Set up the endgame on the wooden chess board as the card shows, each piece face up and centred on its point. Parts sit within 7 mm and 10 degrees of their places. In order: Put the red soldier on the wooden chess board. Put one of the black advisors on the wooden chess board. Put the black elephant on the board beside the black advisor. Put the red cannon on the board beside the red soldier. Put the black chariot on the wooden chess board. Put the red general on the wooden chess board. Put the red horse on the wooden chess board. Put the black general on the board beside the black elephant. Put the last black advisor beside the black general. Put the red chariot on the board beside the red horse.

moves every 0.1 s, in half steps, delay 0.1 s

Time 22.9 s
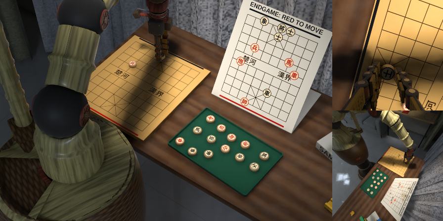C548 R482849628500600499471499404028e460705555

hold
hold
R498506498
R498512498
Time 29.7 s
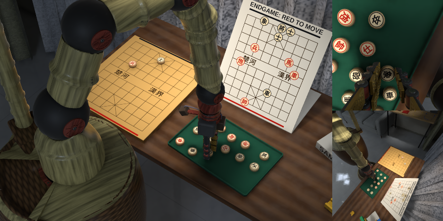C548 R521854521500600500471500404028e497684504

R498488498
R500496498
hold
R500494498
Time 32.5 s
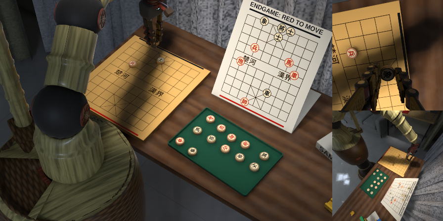C548 R477838638500600498567501575028e455704557

R487548530504482501500
R494536511
R498518500
R499504496
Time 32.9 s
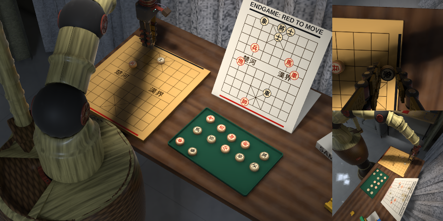C548 R473848647500600499553501585028e453719562

hold
hold
R500504498500498500500
R501512496
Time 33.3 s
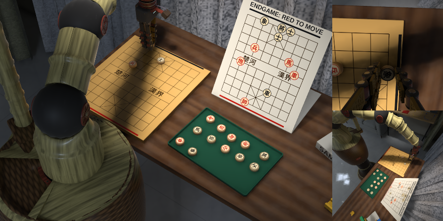C548 R473849647500600500554500584028e453719562

R501516496
R500512498
R501508496
R499504496
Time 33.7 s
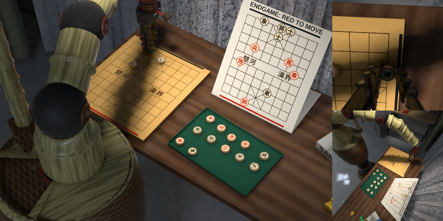C548 R473853647500600500553501585028e454723563

R499500496
hold
hold
R499500496500500500512
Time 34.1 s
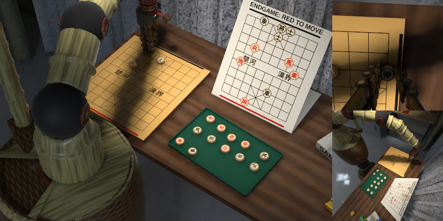C548 R473854647500600500553500585028e454723563

hold
hold
hold
hold
hold
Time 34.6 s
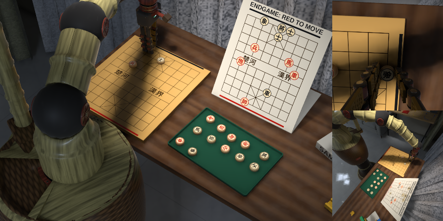C548 R473854647500600500553500585034e454724563

hold
hold
R499488496
R499470496
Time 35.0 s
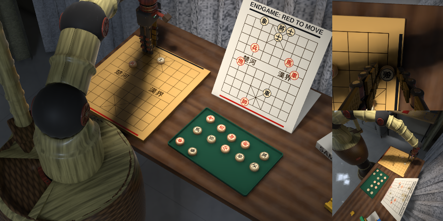C548 R473854647500600500553500585039e454723563

R504444490
R512422478
R528416454
R547424425
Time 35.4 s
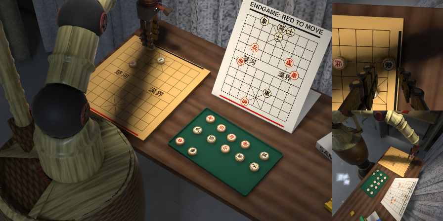C548 R475843645500600500553500585040e454714561

R563442403
R569456394498500500500
R571470390
R571478390
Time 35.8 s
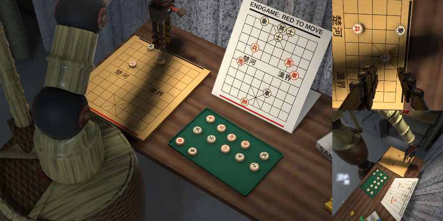C548 R488832625500600501553499585040e460694550

R571484388
R573488389
R573492389
R573494389
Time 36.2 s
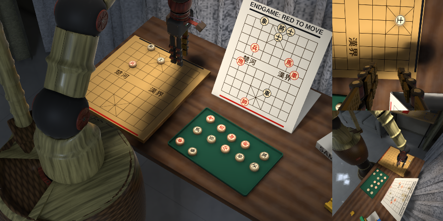C548 R503829602500600501553500585040e469683539

R571496388
R573498389
R572500386
R573502389
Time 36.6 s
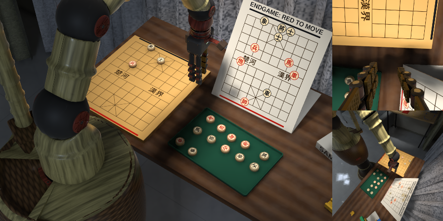C548 R518829579500600501553500585040e479677527

R573506389
R573510391
R573514391
R573522391
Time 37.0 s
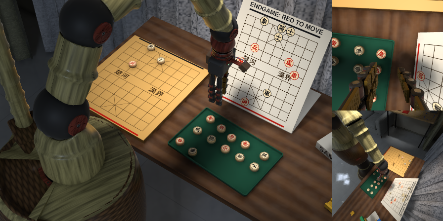C548 R533831557499600500553500585040e488675516

R569532394
R565544401
R554552420
R538560442
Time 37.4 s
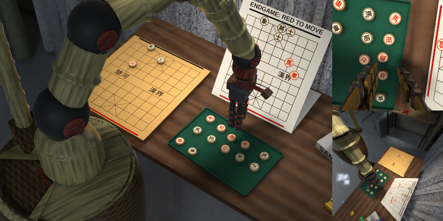C548 R547839536499600500553500585040e500679506

R522556463
R511546482
R503528494
R498512498
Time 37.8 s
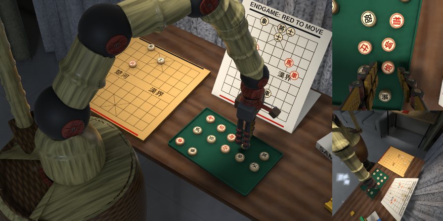C548 R552850529499600500553501585040e507688503

hold
hold
hold
R500508500
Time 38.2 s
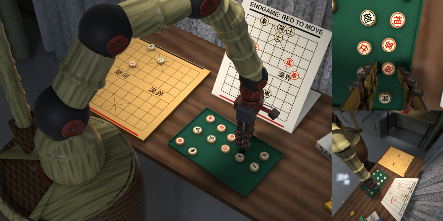C548 R551851529500600500553500585040e508690503

R500516500
R498522498
R498518498
R498514498
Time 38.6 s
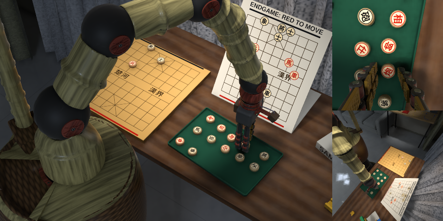C548 R552855529500600500553501585040e509693504

R498510498
hold
hold
hold
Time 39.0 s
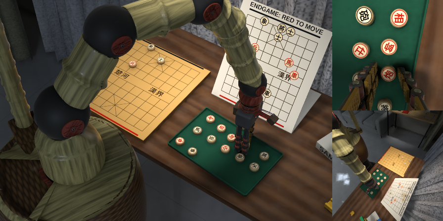C548 R551858529500600500553500585040e509695505

R500496498500500498460
hold
hold
hold
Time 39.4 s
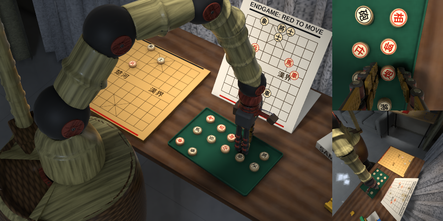C548 R551857529501600500553500585037e509695505

hold
hold
hold
hold
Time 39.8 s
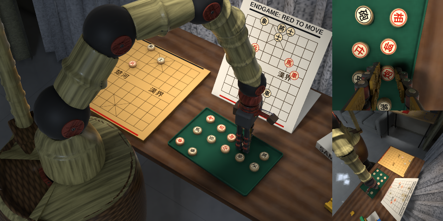C548 R552857530501600500553500585027e509695505

R498492498
R498484498
R498474498
R498464498
R500468498
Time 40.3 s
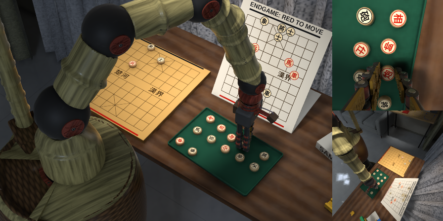C548 R551855529501600500553500585027e508693504

R500480498
hold
hold
hold
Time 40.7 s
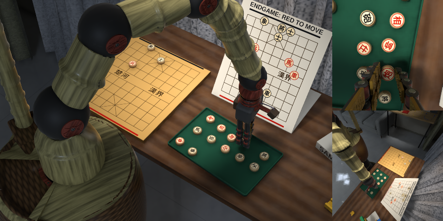C548 R551851529501600500553500585027e507689504

R496476499502502500500
R489454502502506500500
R473434516500516500500
R446430530500530502500
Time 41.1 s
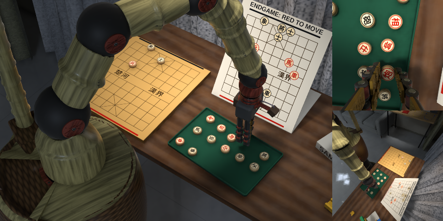C548 R551847530501600501555499584027e505686503

R420434552500544502500
R400448566500556502500
R388464576500566502500
R385474580502574502500
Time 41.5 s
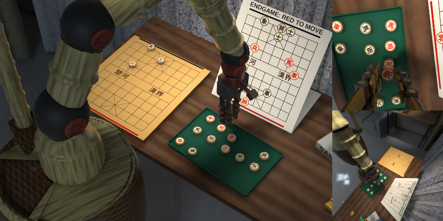C548 R536834540501600500577499564027e493674507

R385482582502578502500
R385486580502582502500
R387490578501584504500
R390494577503586505500
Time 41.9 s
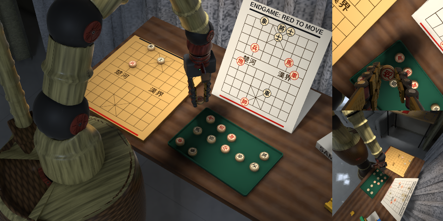C548 R512830558502600499599498514027e478670517

R392496577504586503500
R394496577502586502500
R393498579502584502500
R391500581502584502500
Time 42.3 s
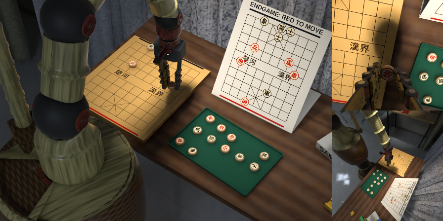C548 R490829574501600499588499453027e464670526

R389504581502584502500
R387508582504584503500
R387514582504580503500
R387518582502574502500
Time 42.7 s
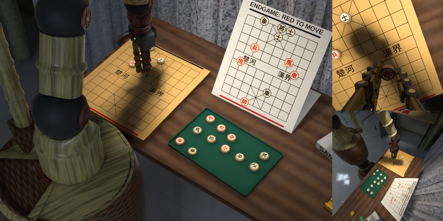C548 R467830592501600499546499411027e451674535

R391530579502566502500
R399542572502556502500
R420554554504544503500
R445558537504532501500
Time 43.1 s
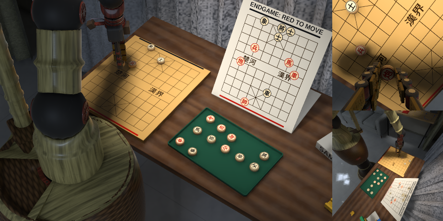C548 R445837609501600499500499400027e438683546

R470552519504518501500
R487538508
R496522499
hold
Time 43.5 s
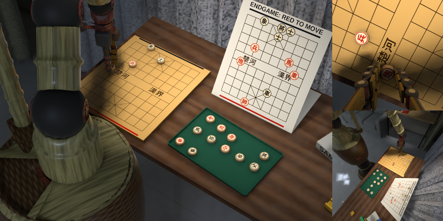C548 R437848615501600500484500401027e434693552

R500498498500500500500
hold
hold
R498504498
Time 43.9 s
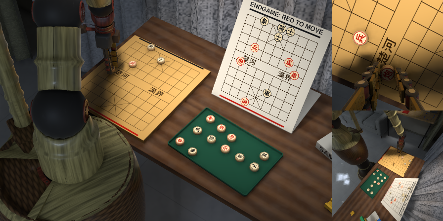C548 R437849615500600500485500401027e434695552

R498512498
R498516498
R500514498
R501510496
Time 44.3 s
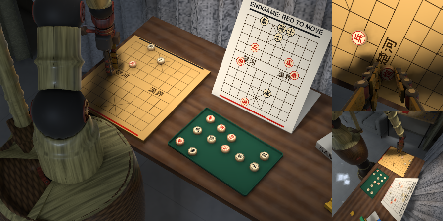C548 R437852615500600500484500401027e434697553

R501506496
hold
hold
R498500498500500500512
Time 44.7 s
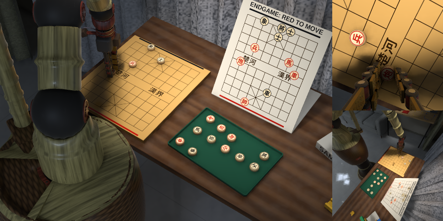C548 R437854615500600500485500401027e434698553

hold
hold
hold
hold
hold
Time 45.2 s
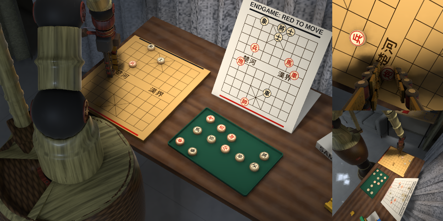C548 R437854615500600500485500401029e434698554

hold
hold
R500488498
R500468498
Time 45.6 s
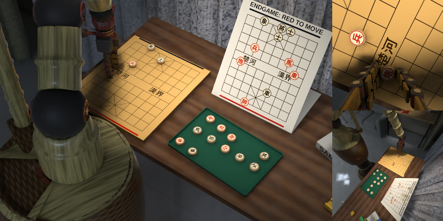C548 R437854615500600500485500401039e434698554

R506444491502498500500
R514426474500496500500
R533420451500492500500
R553426426500486500500
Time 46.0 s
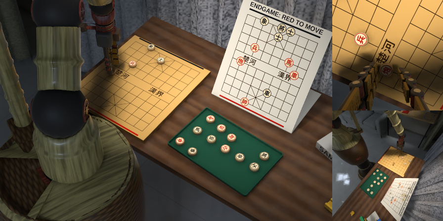C548 R438845613500600500486500401040e435690550

R567442406498482500500
R574458397498480500500
R578472396498476500500
R580480396498474500500
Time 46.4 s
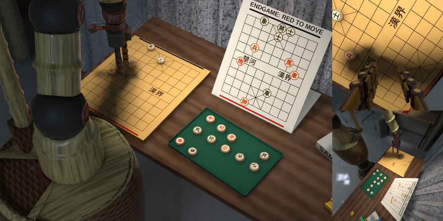C548 R451832595500600501498501400040e442674538

R581486394496474499500
R581492394498472498500
R581498394498472498500
R583500394498472498500
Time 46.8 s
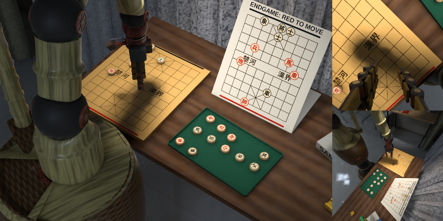C548 R468829574499600501517501401040e453667526

R583504394496472499500
R585510395498472498500
R583516394498474498500
R580522396498476498500
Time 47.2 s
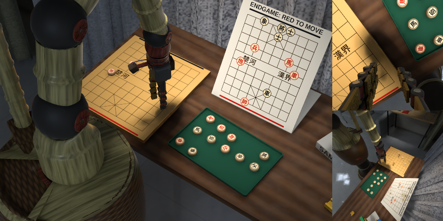C548 R485831552499600501536501407040e465665516

R578532399498478498500
R573546405498480498500
R562554423498484498500
R542562444496488497500
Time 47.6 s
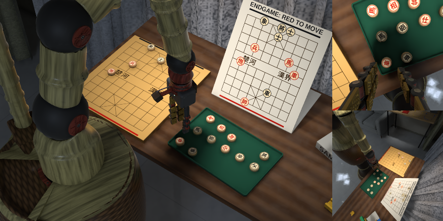C548 R501837532499600501551502414040e479669508

R524558466498492498500
R509548483
R503530492
hold
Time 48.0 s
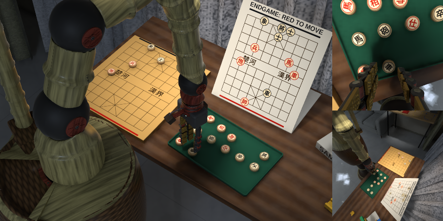C548 R508850524499600501556501417040e489679507

R501500496
hold
hold
hold
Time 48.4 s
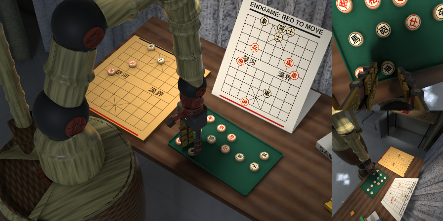C548 R508851523500600500556500417040e490680508

R502508498
R502518498
R502522498
R500518498
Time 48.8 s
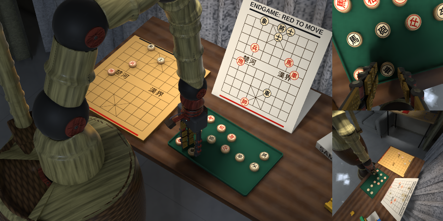C548 R508854523500600500556500417040e491682509

R498514498
R498508498
R498502498
hold
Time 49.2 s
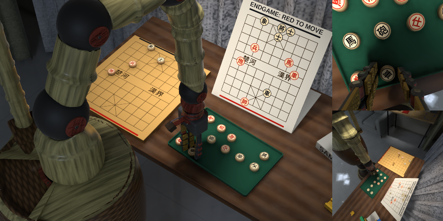C548 R508857524500600500556500417040e492685510

hold
R500498498500500500460
hold
hold
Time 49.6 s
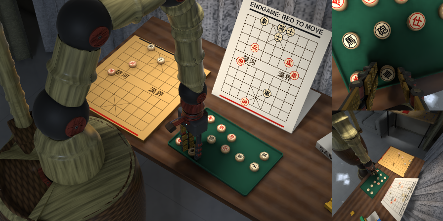C548 R508858524500600500556500417040e492686510

hold
hold
hold
hold
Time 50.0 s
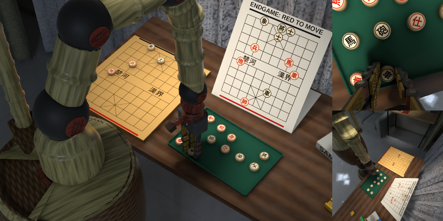C548 R508858524500600500556500417028e492686510

hold
R498496498
R498488498
R498478498
R500468498
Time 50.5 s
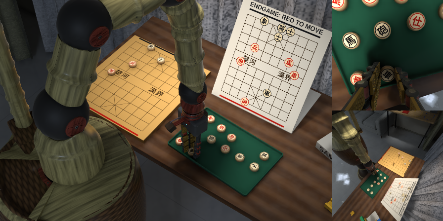C548 R508857524500600500556500417028e492685510

R500464498
R500474498
hold
R500496498
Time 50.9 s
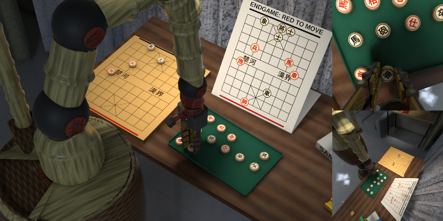C548 R508851524500600500556500417028e490680508

hold
R498494498
R496480497
R493462503500496500500
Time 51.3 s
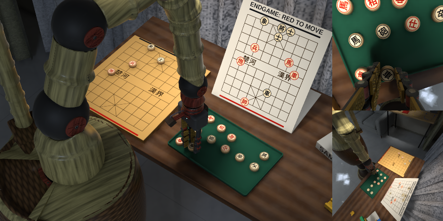C548 R508851524500600500556500417028e490680508

R482440513500488500500
R467430529498480500500
R443436551498468500500
R423450570500458502500
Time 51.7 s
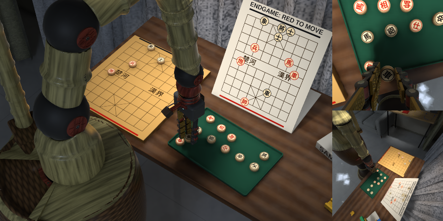C548 R505840527501600500562500422028e482671507

R411466580500450502500
R409478584502446502500
R408490586502444502500
R410498588502442502500
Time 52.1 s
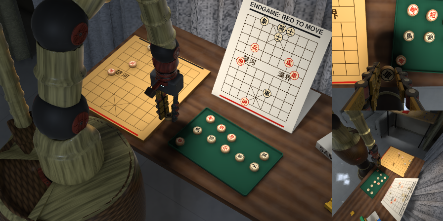C548 R488833543501600499585498447028e467665514

R410506588501442504500
R412514589501446504500
R417526585502452502500
R424538577502458502500
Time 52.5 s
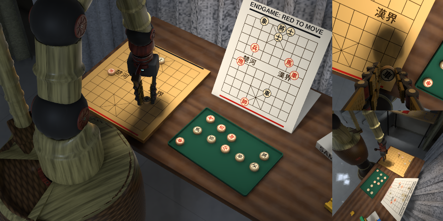C548 R470834562501600499599499485028e455668525

R441550559502468502500
R459554540502478502500
R478546521504488501500
R490534509
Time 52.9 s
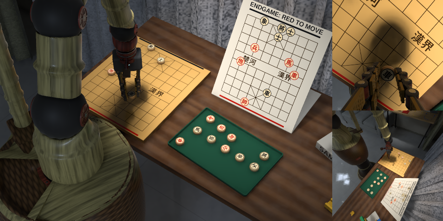C548 R457844576500600498600500509028e448678536

R496518501
R498506498
hold
hold
